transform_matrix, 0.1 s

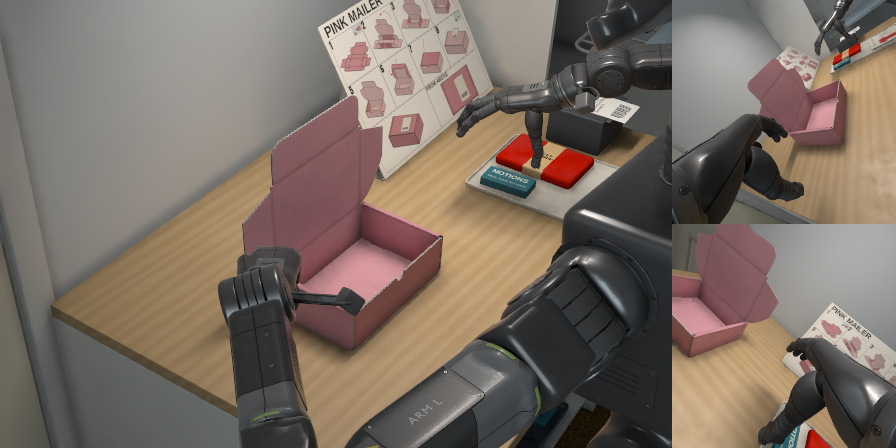R 458 -314 142, 22 20 -95, 88 38 28, 96, tips 15 -21 119, 21 113 120, 4 114 121, -13 114 117, -28 108 99. L 416 236 172, 22 -26 -94, -60 72 -34, 73, tips 15 -2 125, 24 -90 126, 7 -91 125, -10 -40 66, -21 -39 60. Base. Camera -302 944 1044, 54 -60 -59, -75 -67 0
right matrix: -0.419 0.881 0.220 0.458 0.903 0.379 0.200 -0.314 0.093 0.282 -0.955 0.142; gripper: 0.096; thumb: 0.015 -0.021 0.119; index: 0.021 0.113 0.120; middle: 0.004 0.114 0.121; ring: -0.013 0.114 0.117; little: -0.028 0.108 0.099
left matrix: -0.770 -0.599 0.222 0.416 -0.639 0.725 -0.259 0.236 -0.005 -0.341 -0.940 0.172; gripper: 0.073; thumb: 0.015 -0.002 0.125; index: 0.024 -0.090 0.126; middle: 0.007 -0.091 0.125; ring: -0.010 -0.040 0.066; little: -0.021 -0.039 0.060
base: 0.000 0.000 0.000

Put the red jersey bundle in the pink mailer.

right matrix: -0.252 0.942 0.222 0.459 0.961 0.217 0.169 -0.331 0.110 0.256 -0.960 0.140; thumb: 0.015 -0.020 0.119; middle: 0.004 0.113 0.121; ring: -0.013 0.115 0.117; little: -0.028 0.111 0.097
left matrix: -0.770 -0.599 0.222 0.416 -0.639 0.724 -0.260 0.236 -0.005 -0.341 -0.940 0.172; thumb: 0.015 -0.003 0.125; ring: -0.010 -0.040 0.067
